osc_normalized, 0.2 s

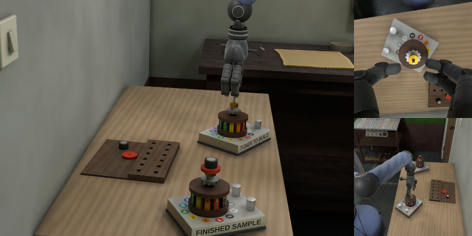R 651 -196 172, 1 0 -100, 25 97 0, 47, tips 0 -36 159, 15 34 160, -15 34 160. Base. Camera 789 1602 718, 2 -94 -33, -100 -3 4

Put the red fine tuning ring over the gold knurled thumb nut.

[0.141, 0.078, 0.030, 0.002, 0.006, -0.007, 0.38, 0.000, 0.000, 0.000, 0.000, 0.000, 0.000, 0.000, 0.000, 0.000, 0.000, 0.000, 0.000]
